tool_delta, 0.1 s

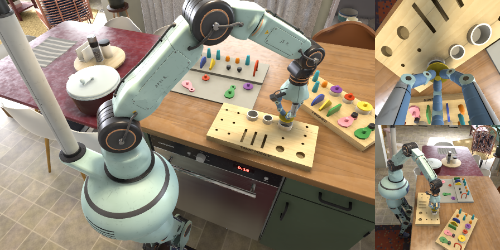R 328 675 669, 0 100 0, 9 0 100, 10, tips 0 -12 146, 12 7 146, -11 7 146. Base. Camera 1690, -4 73 68, 100 6 0

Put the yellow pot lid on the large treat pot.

R497498510500499500490t500505498i495497497m506497497 B500500500
